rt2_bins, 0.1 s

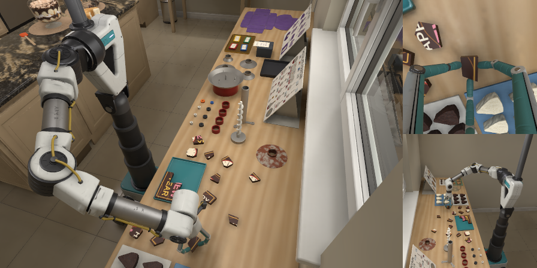R 516 -446 41, 0 0 -100, 65 -76 0, 37, tips 0 -26 199, 21 12 199, -20 12 199. Base. Camera 703 -763 1002, -25 65 -72, 95 31 -5

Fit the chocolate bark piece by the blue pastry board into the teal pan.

0 118 144 130 128 127 92 223 128 128 128 128 128 128 127 128 128 128 128 128
